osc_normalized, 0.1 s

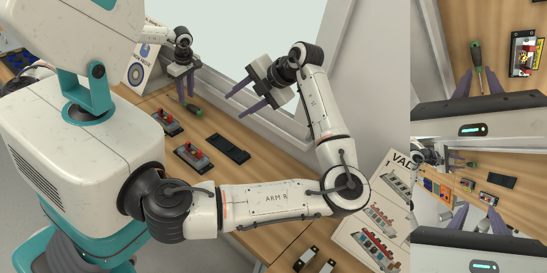R 460 -98 279, 0 60 -80, 0 -80 -60, 55. L 621 235 59, 10 0 -99, -99 4 -10, 38. Base. Camera -212 -504 844, 60 45 -66, 64 -77 6

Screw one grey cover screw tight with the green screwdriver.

[0.000, 0.000, 0.000, 0.000, 0.000, 0.000, 0.14, 0.011, -0.004, -0.079, -0.004, -0.005, 0.000, 0.43, 0.000, 0.000, 0.000]
